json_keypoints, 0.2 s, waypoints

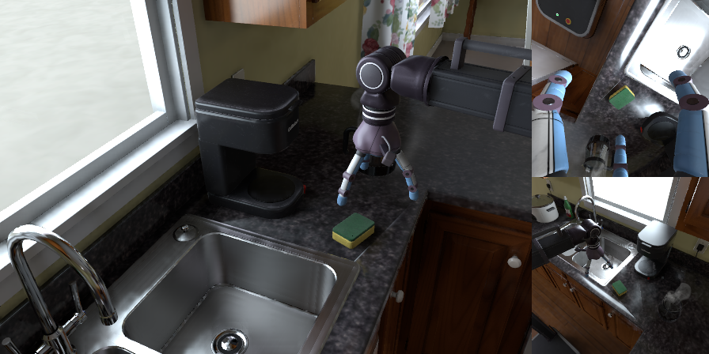R 207 603 1151, 0 0 -100, 0 100 0, 142, tips 0 -82 147, 71 41 147, -71 41 147. Camera -589 401 1705, 73 41 -55, 46 -89 -6
{"arm": {"points": [206.5, 603.3, 1271.4, 206.5, 522.2, 1151.5, 206.6, 684.3, 1151.4], "thumb": [0.0, -81.8, 146.7], "index": [70.7, 40.8, 146.8], "middle": [-70.7, 40.8, 146.8]}}

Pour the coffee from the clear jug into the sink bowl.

{"arm": {"points": [207.4, 603.8, 1271.3, 207.1, 522.6, 1151.3, 207.8, 684.7, 1151.2], "thumb": [0.0, -80.8, 146.7]}}
